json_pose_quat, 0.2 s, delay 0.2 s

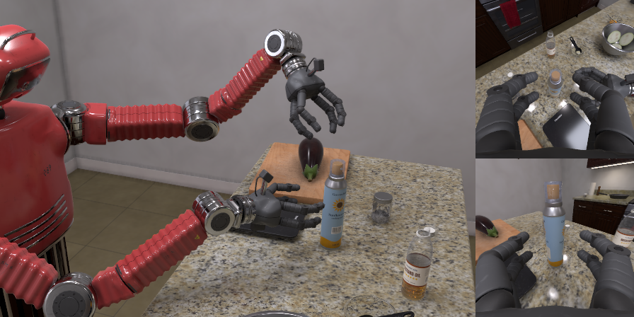R 714 197 1049, 66 73 -16, 74 -67 0, 79, tips 18 -48 146, 18 48 146, -18 47 146, -18 -48 147. L 726 299 1203, 58 -45 -68, -62 -79 0, 54, tips 19 35 147, 18 -35 147, -18 -35 146, -18 35 146. Camera 927 -837 1633, -31 86 -41, 94 35 1
{"right": {"position": [0.714, 0.197, 1.049], "rotation": [0.265, -0.695, -0.307, -0.593], "gripper": 0.079, "thumb": [0.018, -0.048, 0.146], "index": [0.018, 0.048, 0.146], "middle": [-0.018, 0.047, 0.146], "ring": [-0.018, -0.048, 0.147]}, "left": {"position": [0.726, 0.299, 1.203], "rotation": [0.129, 0.866, -0.300, 0.379], "gripper": 0.054, "thumb": [0.019, 0.035, 0.147], "index": [0.018, -0.035, 0.147], "middle": [-0.018, -0.035, 0.146], "ring": [-0.018, 0.035, 0.146]}}

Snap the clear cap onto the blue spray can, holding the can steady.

{"done": true}
